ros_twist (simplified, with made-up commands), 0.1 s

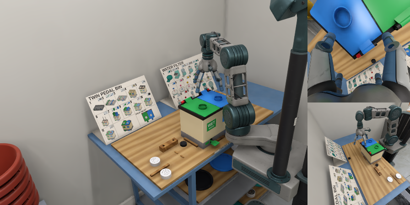R 508 -45 263, 0 0 -100, 100 9 0, 160, tips 0 -93 157, 94 0 157, 0 93 158, -93 0 158. Base. Camera -431 1003 926, 72 -50 -48, -61 -79 -10

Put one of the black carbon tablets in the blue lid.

twist: {linear: {x: 0.015, y: -0.005, z: 0.000}, angular: {x: 0.00, y: 0.00, z: 0.00}}
gripper: {position: 0.160}
thumb: {thumb_x: 0.000, thumb_y: 0.000, thumb_z: 0.000}
index: {index_x: 0.000, index_y: 0.000, index_z: 0.000}
middle: {middle_x: 0.000, middle_y: 0.000, middle_z: 0.000}
ring: {ring_x: 0.000, ring_y: 0.000, ring_z: 0.000}
cmd_vel: {linear: {x: 0.000, y: 0.000}, angular: {z: 0.00}}
